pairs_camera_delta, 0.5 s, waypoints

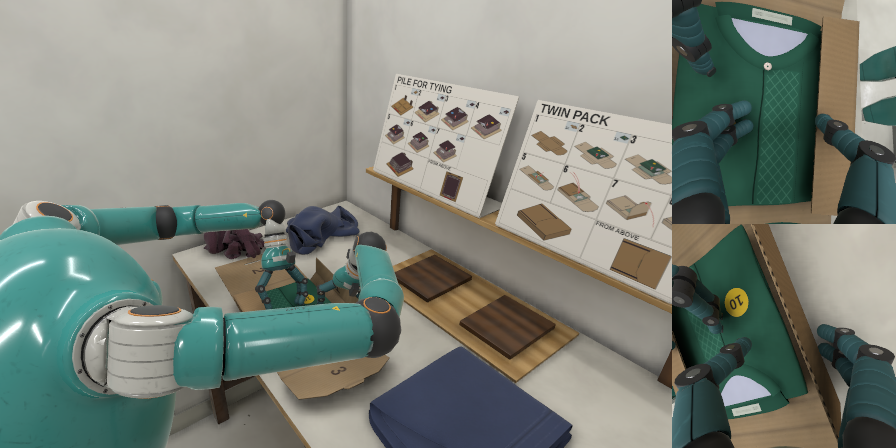R 5 204 1142, -30 65 70, 95 15 27, 73, tips 0 -45 145, 12 44 147, -12 46 147. L -135 204 1137, 14 99 -2, -84 11 -53, 70, tips 0 44 144, 12 -43 146, -12 -43 145. Base. Camera 757, -1 -89 -47

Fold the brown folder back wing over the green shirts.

R: position x=-19 y=+1 z=-12 rotation rx=-0.1 ry=-0.1 rz=+0.2 grip=-13 thumb thumb_x=+0 thumb_y=+0 thumb_z=+0 index index_x=+0 index_y=+0 index_z=+0 middle middle_x=+0 middle_y=-4 middle_z=+0 | L: position x=-2 y=+9 z=+4 rotation rx=-0.7 ry=-0.7 rz=+1.2 grip=+2 thumb thumb_x=+0 thumb_y=+0 thumb_z=+1 index index_x=+0 index_y=+0 index_z=+0 middle middle_x=+0 middle_y=-6 middle_z=+2 | base forward=+0 left=+0 turn_left=+0.0
